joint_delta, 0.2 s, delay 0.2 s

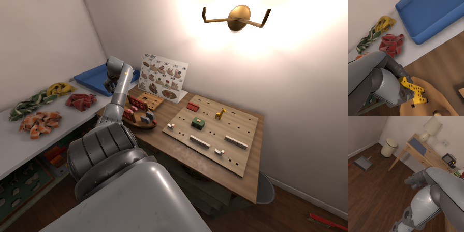R joints 82 120 -67 119 -101 95 -95, 421 -437 341, 0 0 -100, 36 -93 0, 96, tips 17 -13 122, 29 106 123, 6 107 125, -18 107 121. L joints -2 50 48 73 5 -99 64, 217 820 148, 3 -11 -99, 48 -87 11, 2, tips 17 -33 124, 24 -56 126, 6 -48 121, -14 -43 56. Torso joints 657. Base. Head 52 46. Camera 100 63 613, 43 55 -72, 78 -62 0

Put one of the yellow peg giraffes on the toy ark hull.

R500502500501501499499500t500500500 L535531494429505479524498t505481494i499515494m500500500r500500500 B500500500
